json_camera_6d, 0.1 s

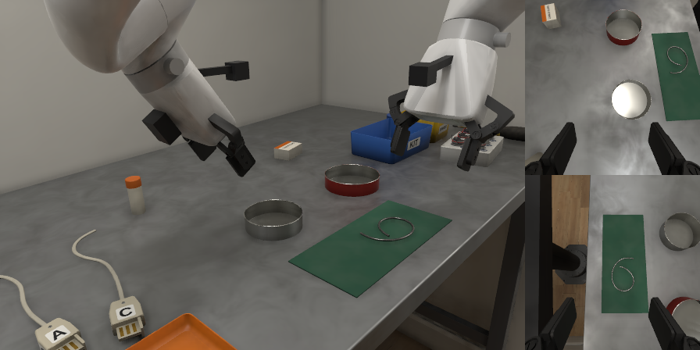R 236 -31 571, -29 96 5, -68 -24 69, 89. L -57 -28 595, 44 65 62, 64 25 -72, 89. Camera 311, -5 -93 -37
{"right": {"position": [0.236, -0.031, 0.571], "rotation": [-0.674, -0.164, -0.721, -0.680, -0.243, 0.692], "gripper": 0.089}, "left": {"position": [-0.057, -0.028, 0.595], "rotation": [0.626, -0.716, 0.309, 0.644, 0.251, -0.723], "gripper": 0.089}}

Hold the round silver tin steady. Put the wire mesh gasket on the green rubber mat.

{"right": {"position": [0.236, -0.032, 0.572], "rotation": [-0.674, -0.165, -0.720, -0.681, -0.237, 0.692], "gripper": 0.089}, "left": {"position": [-0.058, -0.029, 0.594], "rotation": [0.633, -0.704, 0.321, 0.644, 0.250, -0.723], "gripper": 0.089}}
